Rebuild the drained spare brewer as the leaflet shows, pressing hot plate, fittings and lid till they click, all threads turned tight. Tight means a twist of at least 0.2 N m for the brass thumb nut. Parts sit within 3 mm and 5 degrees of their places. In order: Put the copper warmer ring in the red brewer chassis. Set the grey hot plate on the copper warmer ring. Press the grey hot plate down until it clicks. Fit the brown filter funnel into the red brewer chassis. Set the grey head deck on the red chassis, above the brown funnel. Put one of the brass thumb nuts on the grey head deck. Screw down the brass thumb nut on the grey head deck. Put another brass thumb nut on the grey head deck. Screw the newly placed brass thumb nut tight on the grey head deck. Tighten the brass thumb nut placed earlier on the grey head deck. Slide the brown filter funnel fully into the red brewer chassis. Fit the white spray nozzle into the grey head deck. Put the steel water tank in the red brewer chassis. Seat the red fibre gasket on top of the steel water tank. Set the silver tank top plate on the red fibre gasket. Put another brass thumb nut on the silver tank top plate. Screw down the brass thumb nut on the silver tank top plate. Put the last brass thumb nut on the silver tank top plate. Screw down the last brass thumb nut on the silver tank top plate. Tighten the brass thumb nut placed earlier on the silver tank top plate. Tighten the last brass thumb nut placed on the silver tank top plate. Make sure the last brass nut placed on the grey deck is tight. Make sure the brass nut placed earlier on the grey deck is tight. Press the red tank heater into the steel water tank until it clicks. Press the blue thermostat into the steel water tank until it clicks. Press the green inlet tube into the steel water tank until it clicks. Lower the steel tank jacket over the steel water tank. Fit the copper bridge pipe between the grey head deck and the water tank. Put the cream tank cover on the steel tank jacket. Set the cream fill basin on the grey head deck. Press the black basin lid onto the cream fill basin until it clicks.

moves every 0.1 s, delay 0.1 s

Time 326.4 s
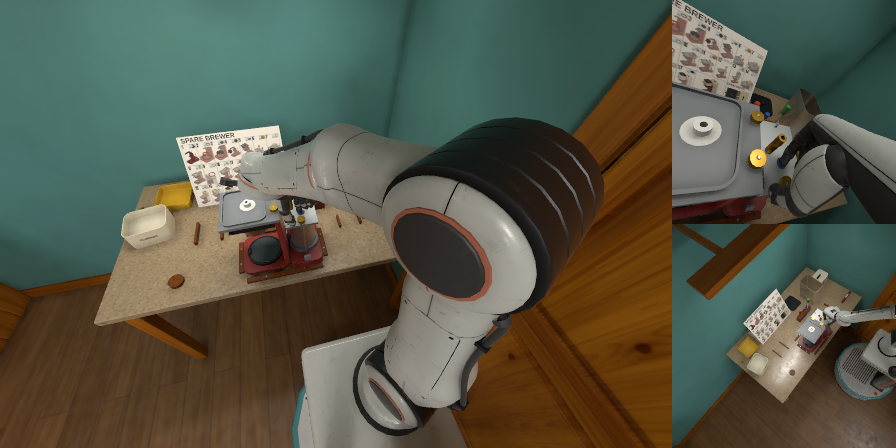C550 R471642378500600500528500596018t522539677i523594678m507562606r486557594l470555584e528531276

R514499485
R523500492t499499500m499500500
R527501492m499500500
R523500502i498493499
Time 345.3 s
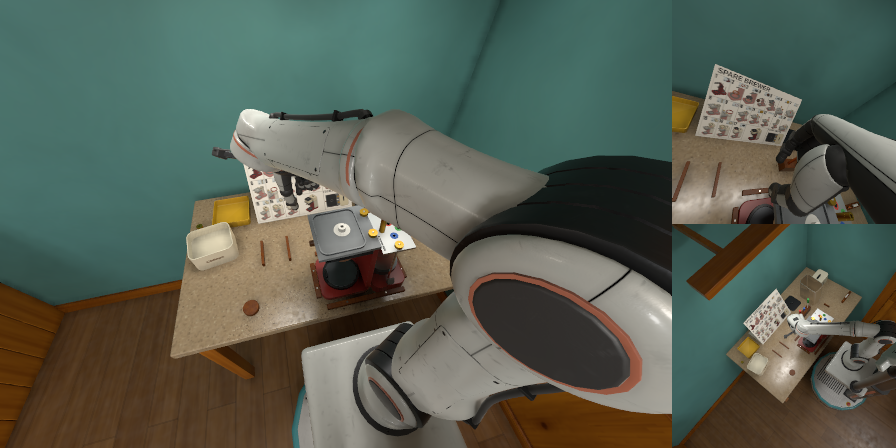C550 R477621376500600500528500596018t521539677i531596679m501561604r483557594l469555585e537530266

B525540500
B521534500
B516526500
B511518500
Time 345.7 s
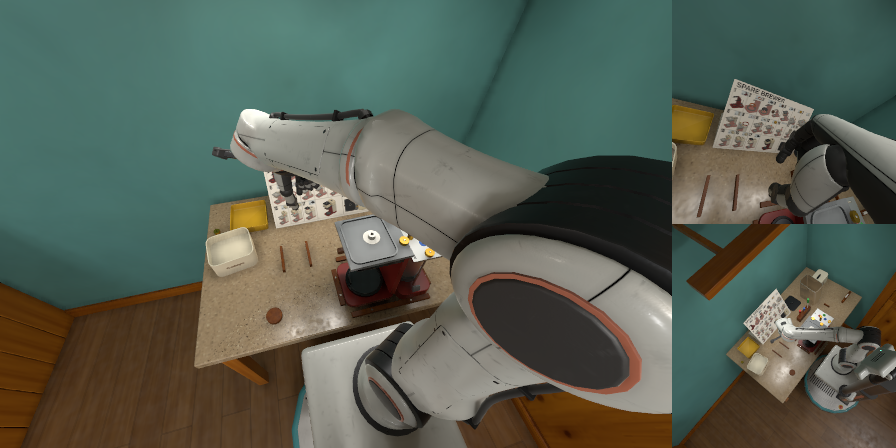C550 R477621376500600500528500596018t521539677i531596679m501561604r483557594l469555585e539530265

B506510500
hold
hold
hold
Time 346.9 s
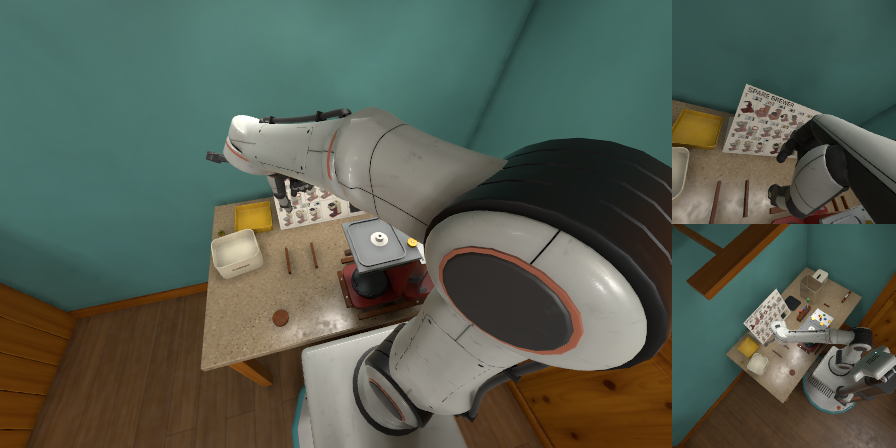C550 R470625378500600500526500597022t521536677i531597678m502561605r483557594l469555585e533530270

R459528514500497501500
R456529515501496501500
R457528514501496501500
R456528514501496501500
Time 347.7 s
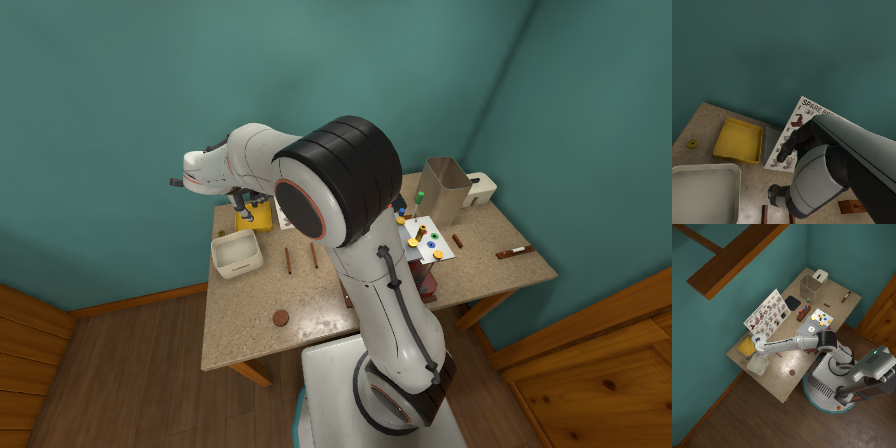C550 R435649389501600500516500599022t521536677i531598678m502561605r483557594l469555585e504540295

R456528515501496501500
R456528515501496501500
R456528515501496502500
R456527515501496502500
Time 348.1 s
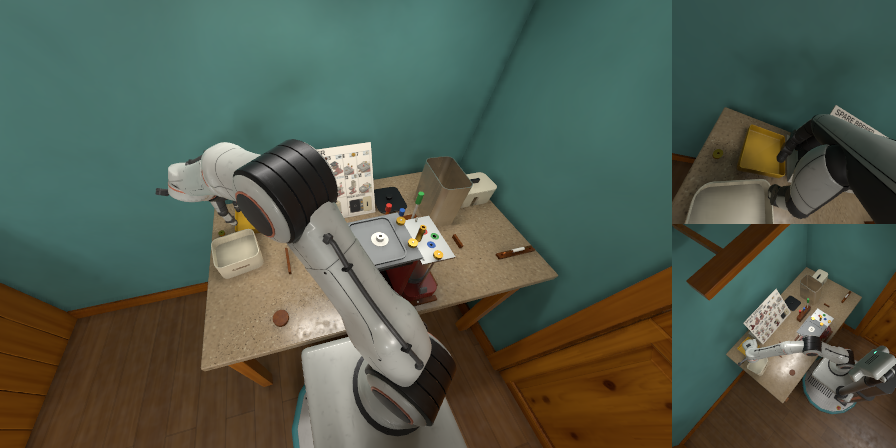C550 R413663396501600499510501600022t521536677i531598678m502562605r483557594l469555585e489552305

R456527514501496502500
R457529514501496502500
R461529514501496501500
R468528512501497501500
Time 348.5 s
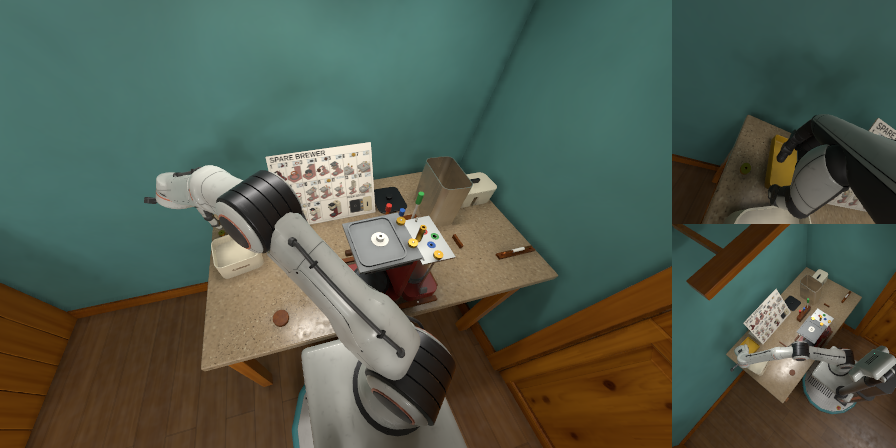C550 R394676402501600499504501600022t521536677i531598678m502562605r483557594l469555585e476569312

R476525508501498502500
R487519504
R495512502502499502500
R499505501
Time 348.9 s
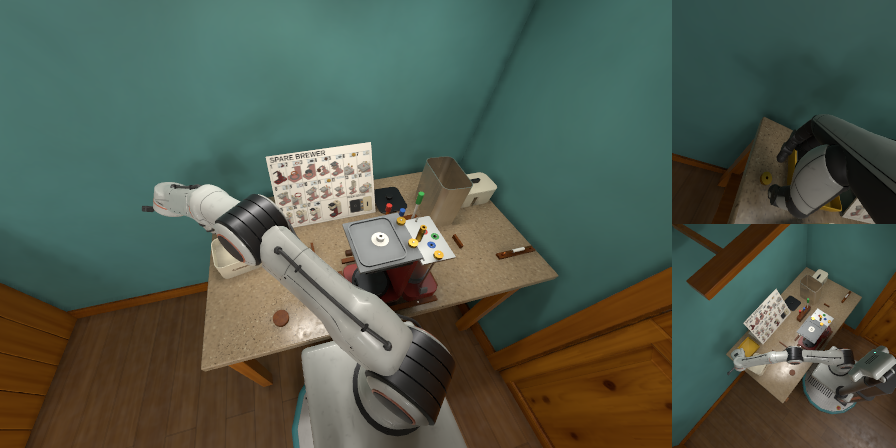C550 R385687405501600499501501600022t521536677i531598678m502562605r483557594l469555585e469585316

hold
hold
R501498500
R501499500
R501503500
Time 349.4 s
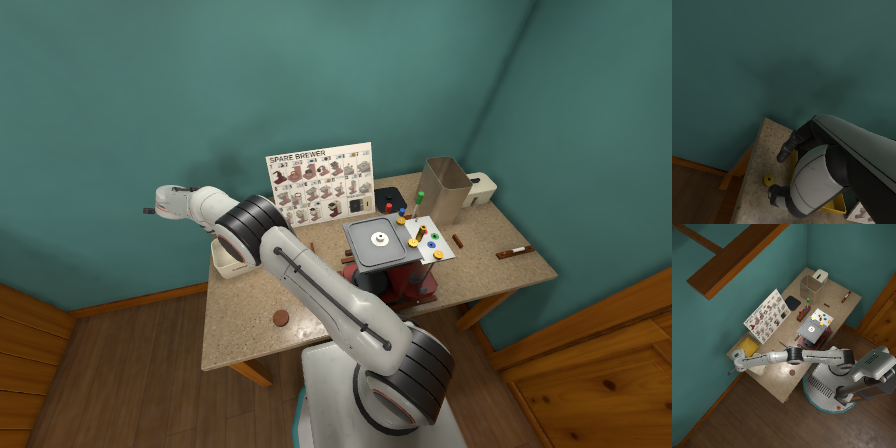C550 R385688406500600500501500600022t521536677i531598678m502562605r483557594l469555585e468586316

R501508500
R500515501
R500518501
R500517500
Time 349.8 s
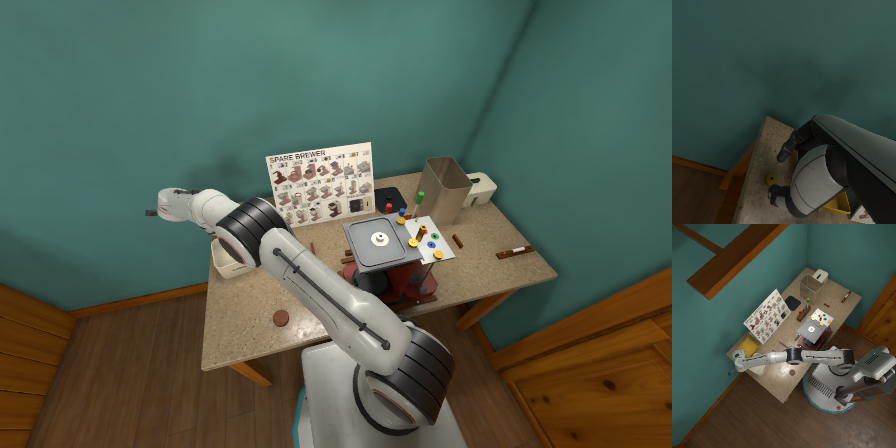C550 R384692406500600500501500600022t521536677i531598678m502562605r483557594l469555585e467589317

R501513500
R501508500
R501505499
R501501499
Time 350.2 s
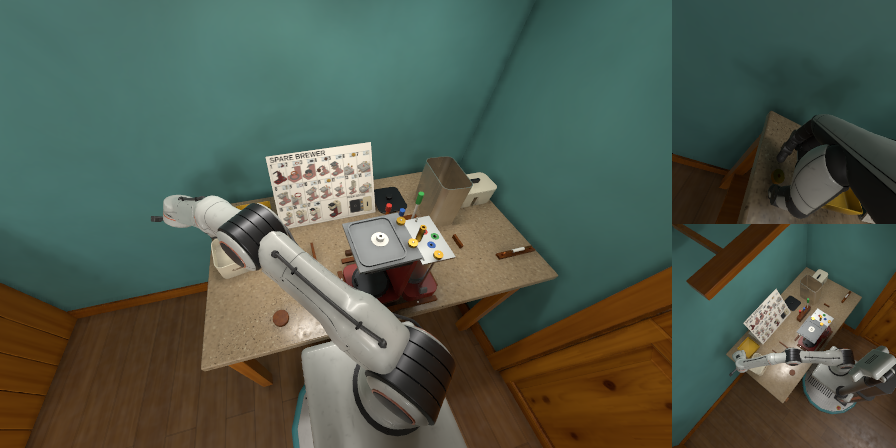C550 R384698406500600500501500600022t521536677i531598678m502562605r483557594l469555585e466593318

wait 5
R501498499
hold
hold
hold
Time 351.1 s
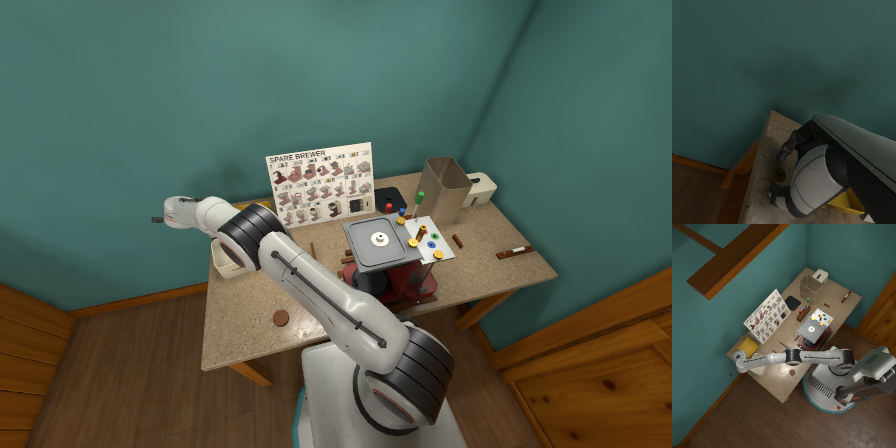C550 R384699406500600500501500600022t521536677i531598678m502562605r483557594l469555585e466593318

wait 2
R501500499
hold
R501500500
R501500500
hold
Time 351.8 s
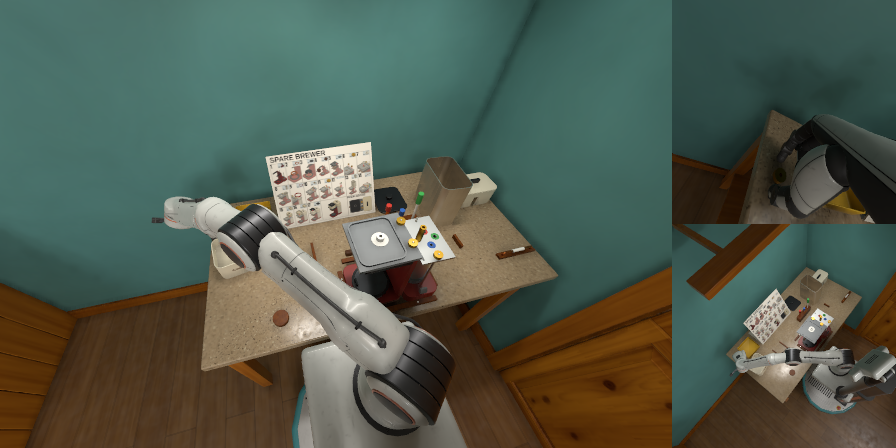C550 R384699406500600500501500600022t521536677i531598678m502562605r483557594l469555585e466593318

Ri499499500
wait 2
Rt500506500i498501500m501500501r501500500
hold
Rt500505500
Rt500504500i499500500
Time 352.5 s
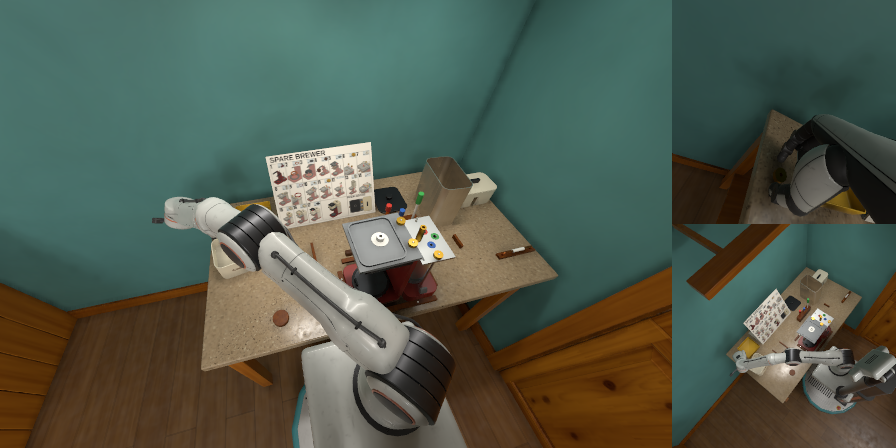C550 R384700406500600500501500600018t521541677i530599678m503561605r484557594l469555585e466593318

Rt500504500i499500500
Rt500504500i499505500m500501500
Rt500504500
Rt500504500i499505500
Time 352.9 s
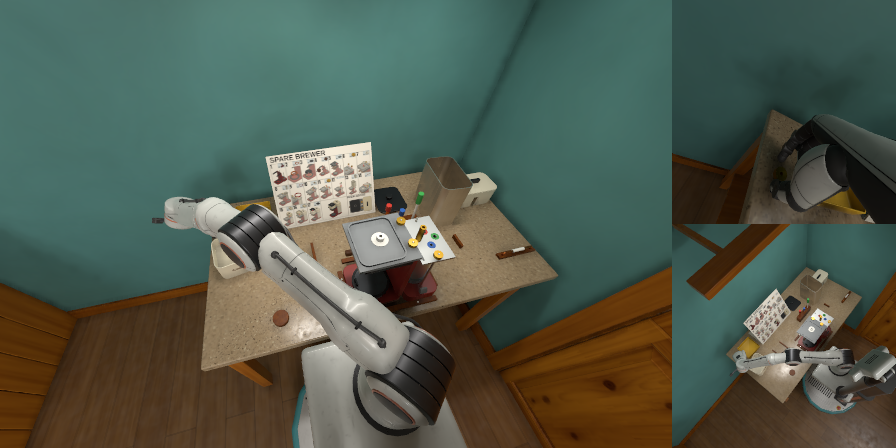C550 R384700406500600500501500600014t522545677i529601678m503561605r485557594l469555584e466593318

Rt500504500i499504500
Rt500504500i498504500m501500500
R501500499t500504500i497504500m502500500
Rt500504500i497503500m503500501
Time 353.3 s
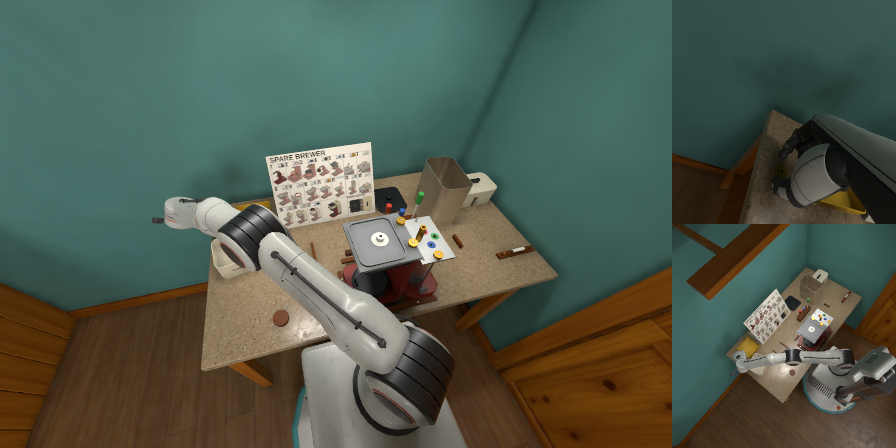C550 R384700406500600500501500600013t522550677i528607678m503562605r485557594l469555584e466593318

Rt500504500i497502500r501500500
R502501500t500505500i498502500m502500500
Rt500505499i498501500
Rt500506499
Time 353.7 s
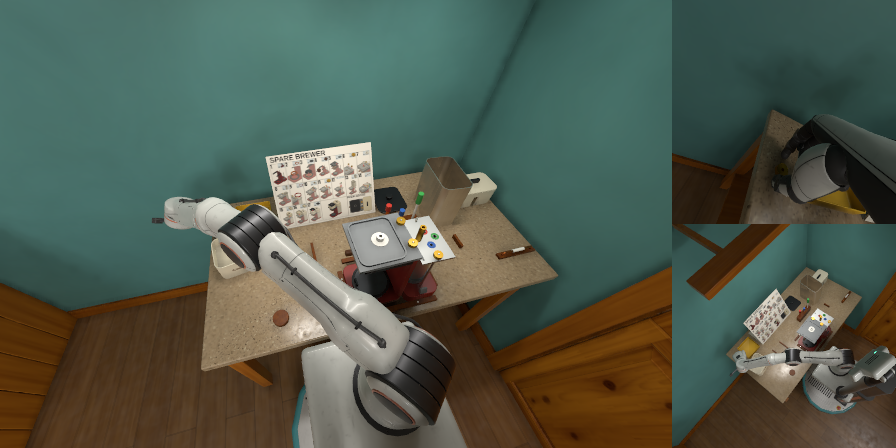C550 R384700406500600500501500600012t522553677i524611678m506562606r485557594l470555584e466593318

R501500499t500503499i499498500m501500500r500500499
Rt500506498i499494500m501500497r500500497l500501498
R502500499t501509496i500489499m501500495r500500496l501500496
Rt501510496i501488498r500500496l501501496
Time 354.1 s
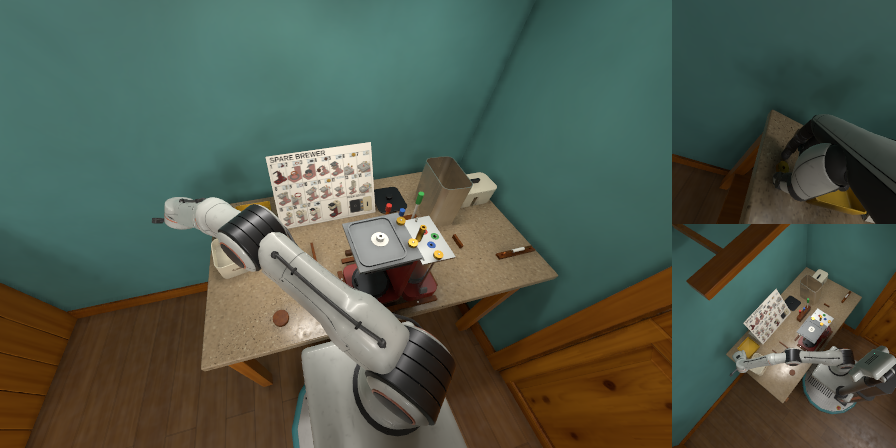C550 R384700406500600500501500600005t522559676i523609678m508562604r486557593l470556584e466593318

Ri500491499m501500495r500500496l501501496
Rm501500496r500500496l501501496
Rt500505499i500494499m501500496r500501496
Rt500506498i500492498m500500496r500501496l500501497
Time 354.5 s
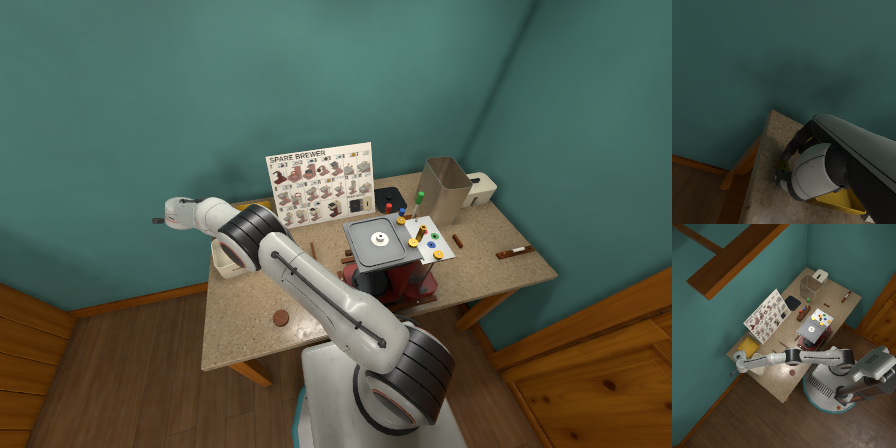C550 R384700406500600501501499600000t522563674i522605678m509562598r486557587l470557578e466593318

Ri500492499m500500496r500501496l500501497
Rt500506498i500494499m500500496r500501496l500501497
Rt500505499i500496500m500501496r500501497l500501497
Rt500502500i500498500m500500499r500500499l500500499
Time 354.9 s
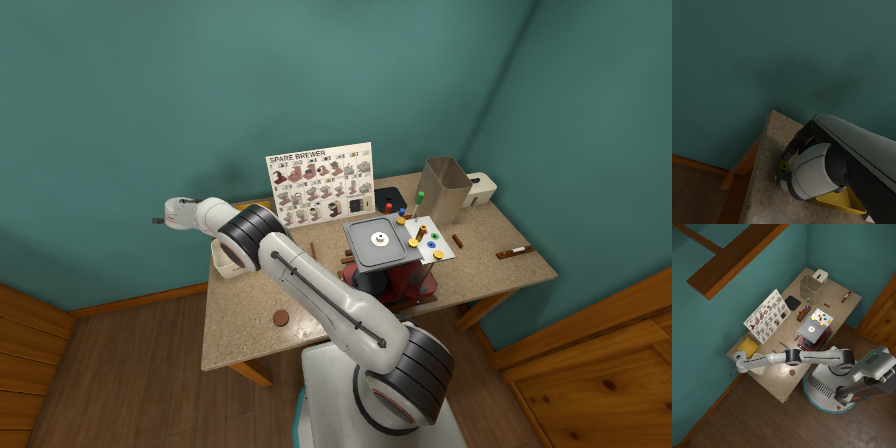C550 R384700406500600500501500600000t522563675i522604677m509562593r486558582l469558574e466593318

Rt501500500i500499500m500500503r500499502l500499502
Rt500499500i500501500
Rt500499499i500502500
Rt500498499i500503500
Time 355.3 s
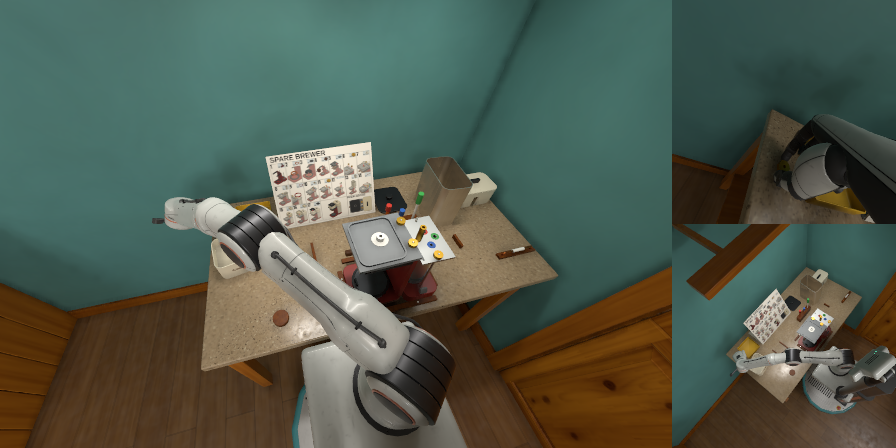C550 R384700406500600500501500600001t522561675i522605678m509562594r486557583l469558575e466593318

Rt500497500i500504500
Ri500504500
Ri500504500
hold
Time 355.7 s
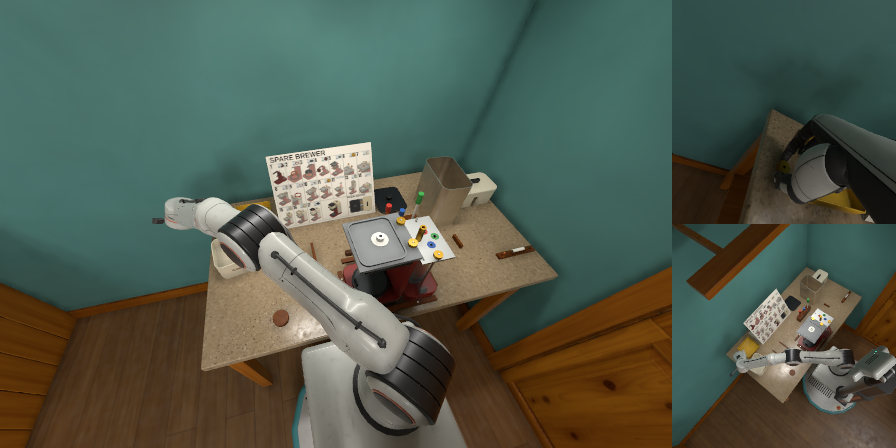C550 R384700406500600500501500600005t521558675i522607677m509562594r486557583l469558575e466593318

Ri500503500
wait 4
R501496499
R501490499i500501501
R501482500t500495500i500499500m500499503r500500502l501500502
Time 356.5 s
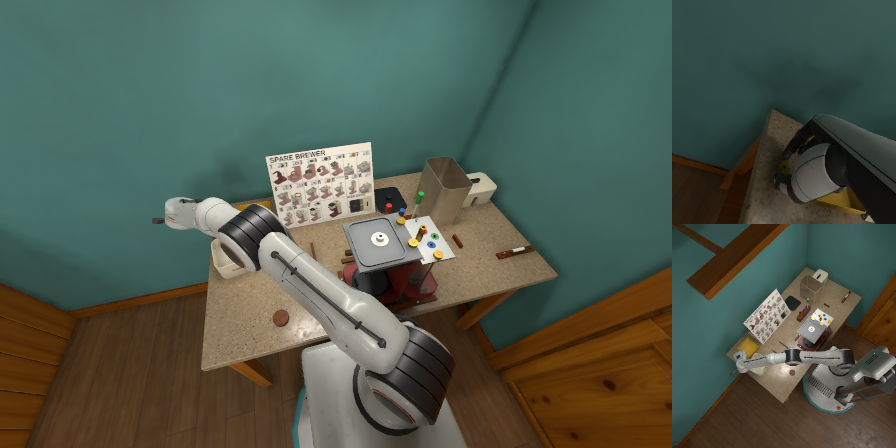C550 R384700406500600500501500600007t521558675i522610677m509562594r486557583l469558575e466593318

R501474500t500487501i500498500m500499507r500499503l501498504
R501474499t500481501i500497500m500500508l501497504
R501478499t500484501i499497501m500501506r500500503l501498504
R501487499i499496500m500501504r500500503
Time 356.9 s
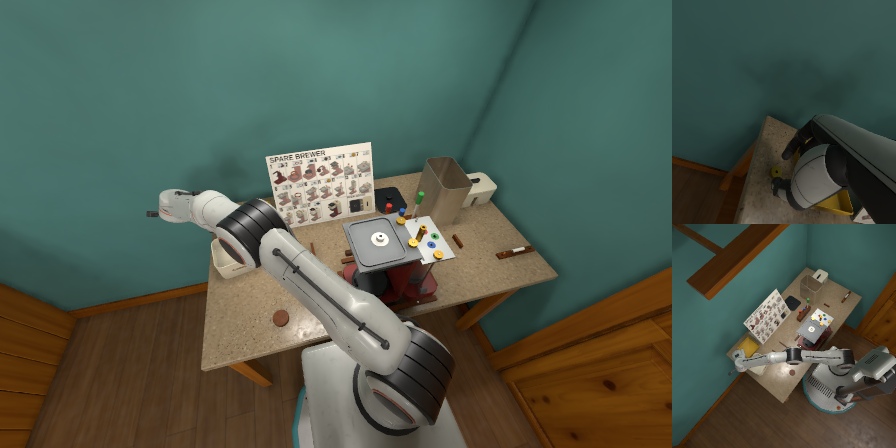C550 R384692406500600500501500600015t521549676i522609677m509561599r486557586l470556578e468588317

Ri500496500r500500503l501500503
Ri500496500r500500503
Rt500499500i500496500m499500501r500500503l500500502
Ri500496500r499500503l500501502
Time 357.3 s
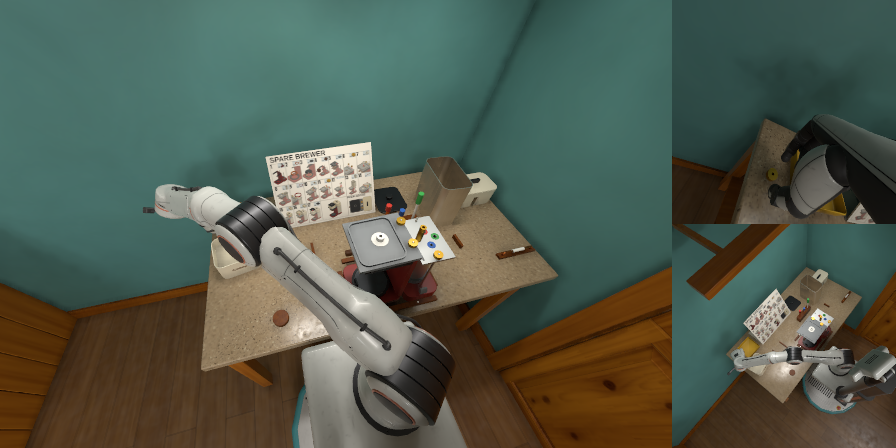C550 R384688406500600500501500600025t521537676i521604678m509562604r486556590l470555582e468587317

Ri500495500m500500501r499501502
Ri500495500
R501498501
R502498503r500500501
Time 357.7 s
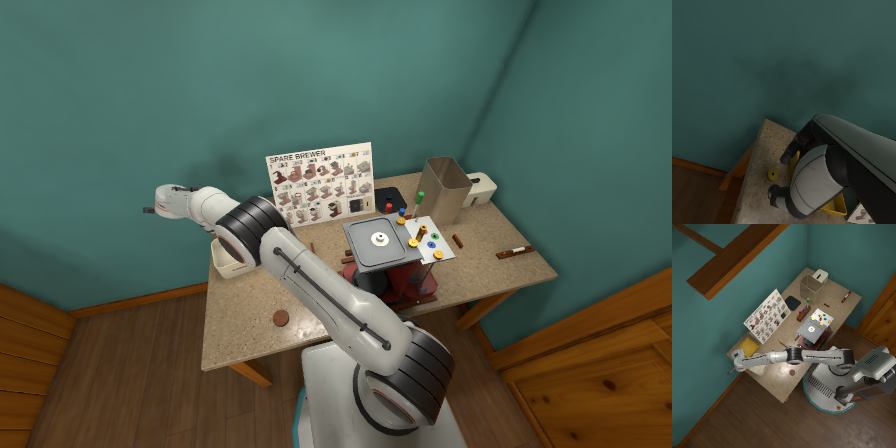C550 R384688406500600500501500600023t521536676i522599678m509562605r486557593l470555584e468587317

R503499505
R503499506
R502498506
R502498505
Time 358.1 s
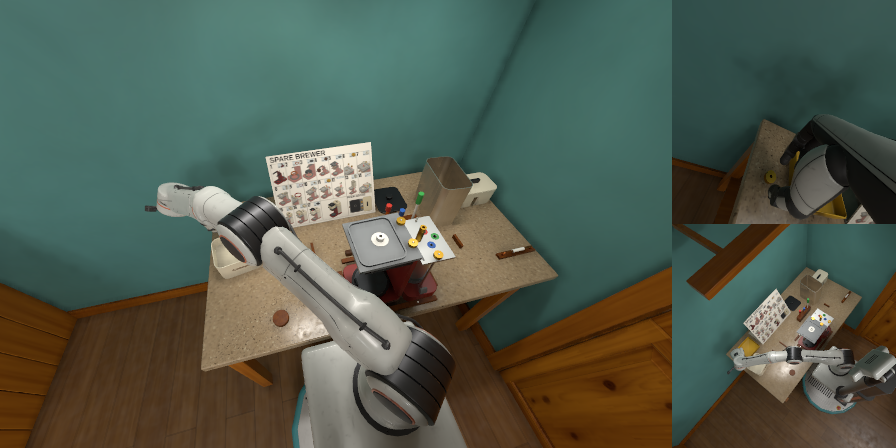C550 R385688408500600500501500600022t521536676i522597678m509562605r486557594l470555585e468588318

R502499503
R502499501
hold
R501498500
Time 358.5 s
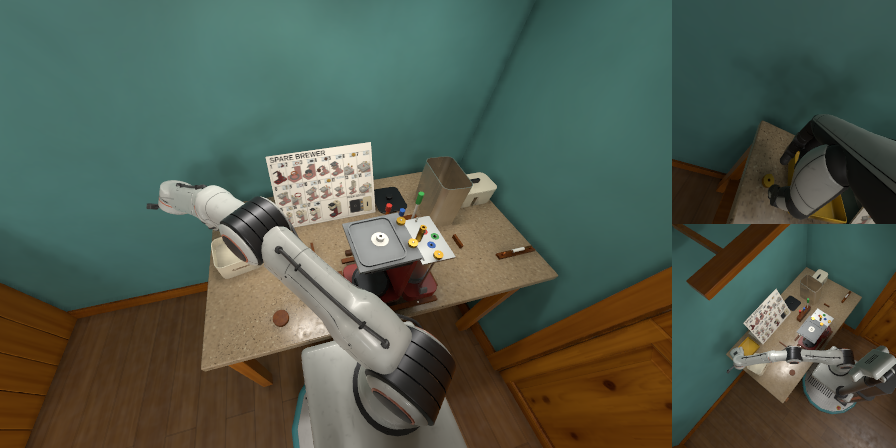C550 R385688410500600500501500600022t521536676i522597678m509562605r486557594l470555585e468589319

hold
hold
R501504499
R501509499
R502516499
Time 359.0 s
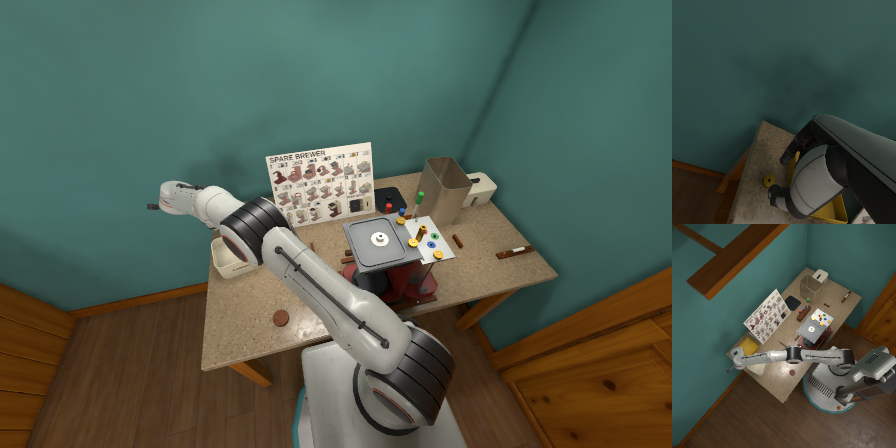C550 R385689410500600500501500600022t521536676i522597678m509562605r486557594l470555585e468589319

R501518500501501500500
R502518500
R501514499
R501508499
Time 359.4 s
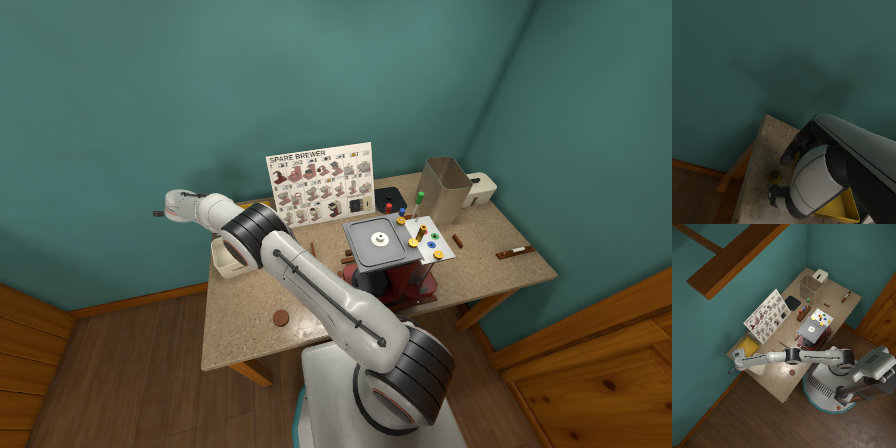C550 R385697410500600501502499600022t521536676i522597678m509562605r486557594l470555585e467594319

R501505499
hold
hold
hold
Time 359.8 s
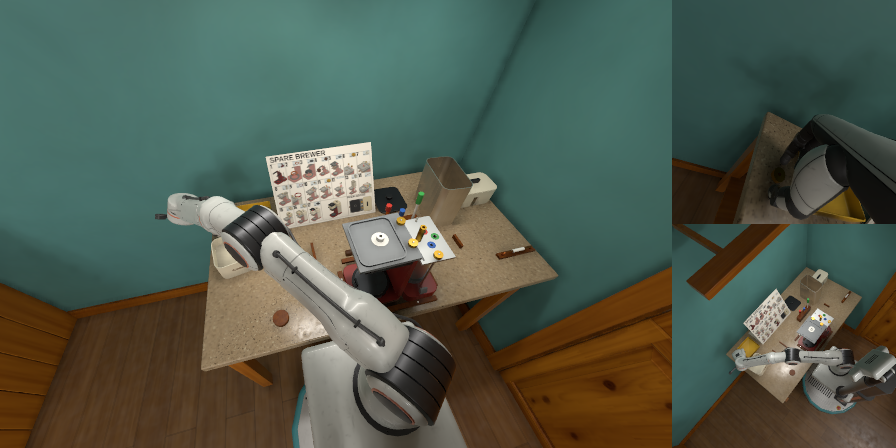C550 R385699410500600501502499600022t521536676i522597678m509562605r486557594l470555585e467596320

R501499500
R501500500
hold
R501500499
hold
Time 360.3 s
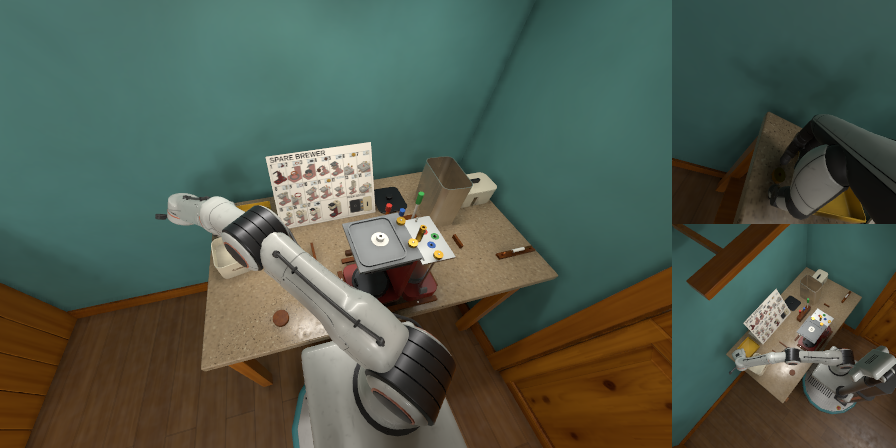C550 R385700411500600501502499600022t521536676i522597678m509562605r486557594l470555585e467596320

R501500499
R501500499
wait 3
R501499499
Ri499499500
hold
hold
Rt500504500i500495500
hold
Rt500504500i500494500
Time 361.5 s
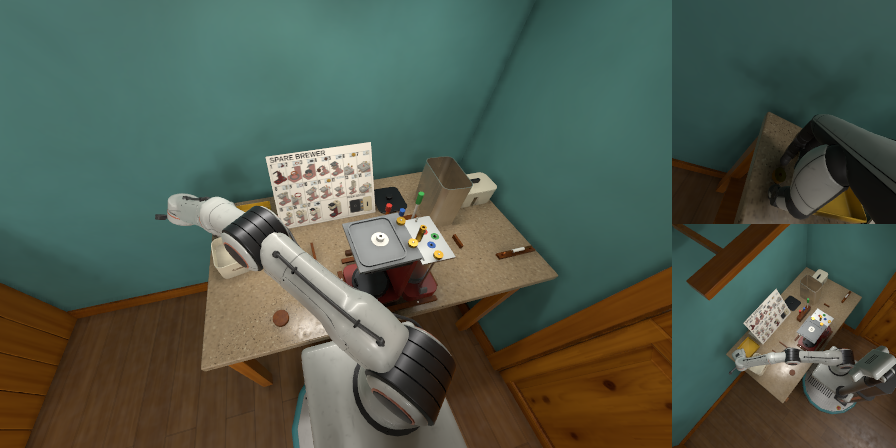C550 R385700411500600501502499600021t521537676i521597678m509562605r486557594l470555585e466596320

Rt500504500i501494500
Rt500504500i501494500
Rt500504500i501493500
Rt500504500i500493499
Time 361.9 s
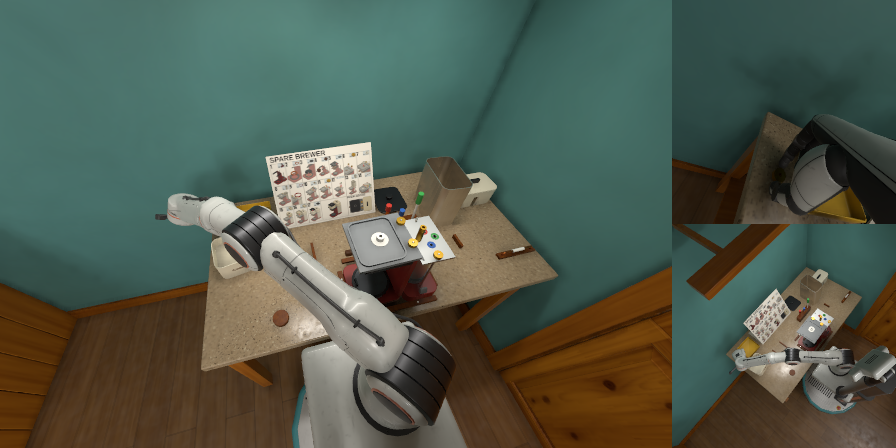C550 R385700411500600501502499600012t521542676i522590679m509562605r486557594l470555585e466596320

Rt500499500i500497499
Rt500504499i501494498m500500499r500500499l500500499
Rt501510497i502490497m500500495r500500496l500500496
Rt501513496i502488496r500500496l501501496
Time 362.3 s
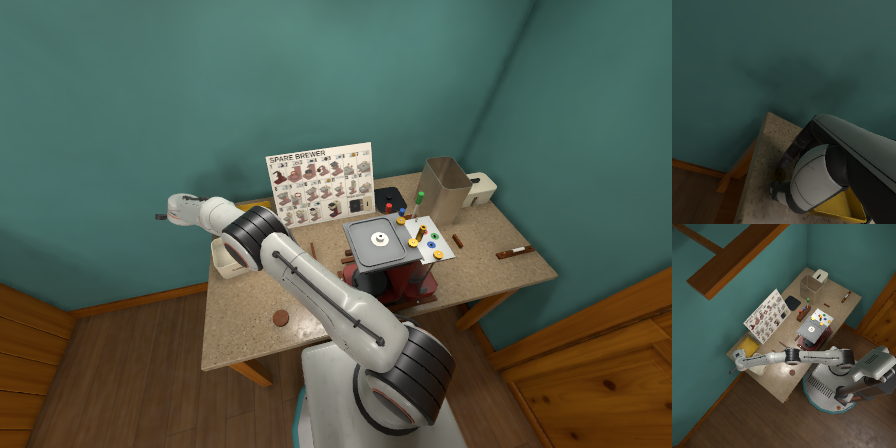C550 R385700411500600501502499600010t521543677i522587678m509562605r486557594l470556584e466596320

Rm500500495r500500496l501501496
Ri502488497m500500496r500500496l501501496
Rm500500496r500501496
Rm500500496r500501496l500501497
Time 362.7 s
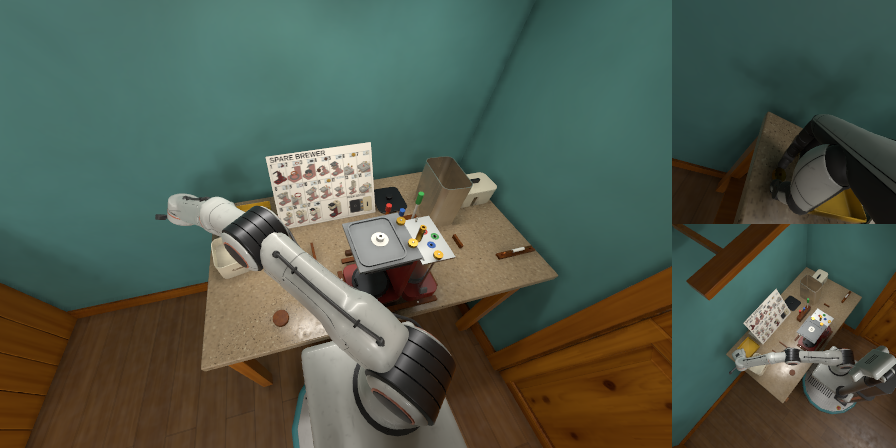C550 R385700410500600501502499600009t522544676i523586678m509562599r486557588l470557579e466596320

Rm500500496r500501496l500501497
Ri501488496m500500496r500501496l500501497
R501498499m500500496r500501496l500501497
R501495499m500501496r500501497
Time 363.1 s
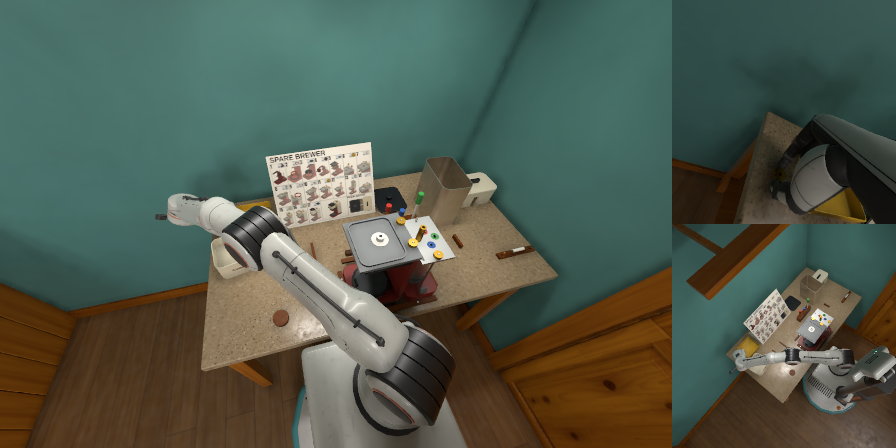C550 R385700410500600501502499600009t522544676i523586678m509562594r486558583l469558575e466596320

R504488499
R507478499500499500500t501512497m500501498r499502499l500501499
R514470498500498500500
R522464496500497500500
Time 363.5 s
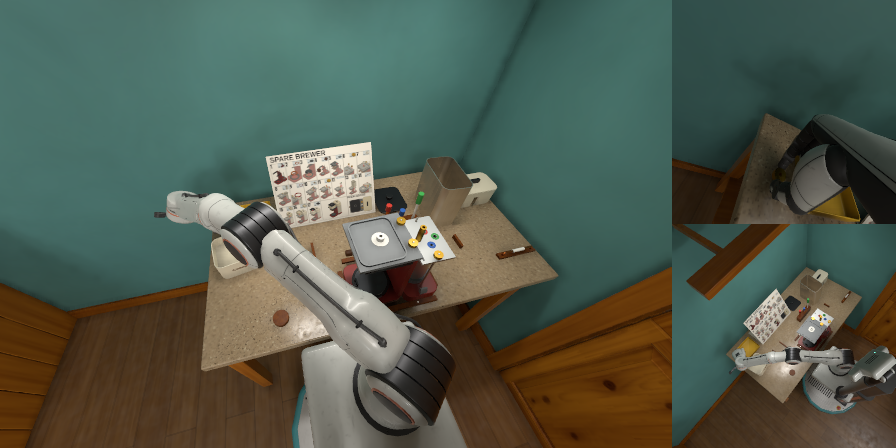C550 R386695410500600501501499600009t522544676i522586678m510564590r486559580l469559573e468591319

R530460494499496500500
R536458493499496500500
R539459493499496500500
R541459493499495500500
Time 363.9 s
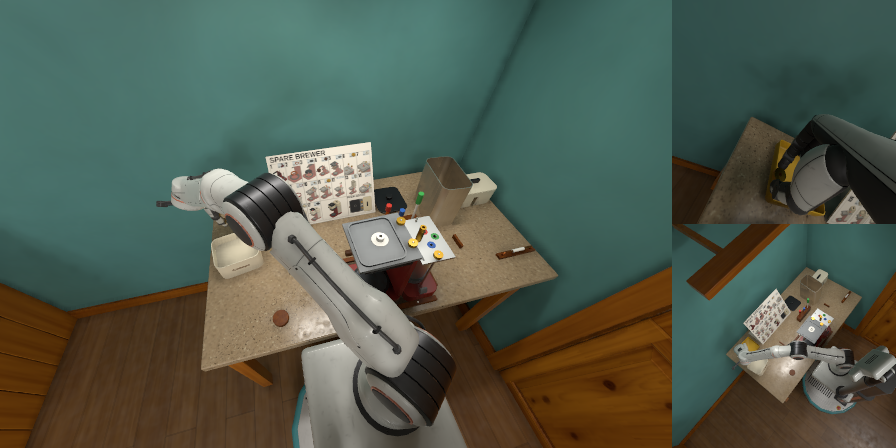C550 R398679408500600501496499600010t522544676i522586678m510564589r486560580l469560572e477571316

R541459493499495500500
R541459492499495499500
R540460492499495499500
R540460493499495499500
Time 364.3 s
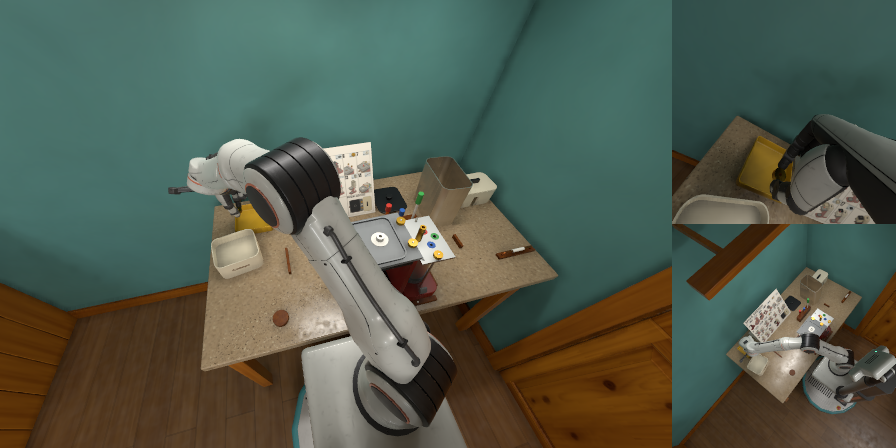C550 R415662405499600501488499599010t522544676i522586678m510564589r486560580l469560572e492552309

R540459493499495499500
R540459493499495500500
R540459493499495500500
R541459493499495499500
